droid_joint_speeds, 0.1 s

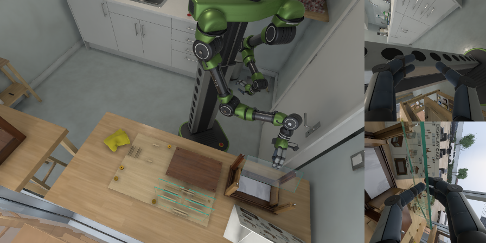R joints -33 30 89 -26 -108 62, 669 -37 1129, 71 -58 -40, 30 -26 92, 0, tips 0 -9 143, 12 7 147, -12 7 146. L joints -8 -52 136 0 -106 -150, -12 189 952, -84 -21 -50, 42 33 -84, 41, tips 0 30 146, 12 -29 146, -12 -29 147. Torso joints 716. Base. Camera 815 -663 2038, -50 24 -83, 34 94 6

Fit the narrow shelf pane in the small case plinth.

[-0.11, -0.18, -0.28, -0.50, 0.57, 0.24, 1.00, 0.000, 0.000, 0.000, 0.000, 0.000, 0.000, 0.000, 0.000, 0.000, 0.00, 0.00, 0.00, 0.00, 0.00, 0.00, 0.68, 0.000, 0.000, 0.000, 0.000, 0.000, 0.000, 0.000, 0.000, 0.000, 0.000, 0.000, 0.000, 0.00]
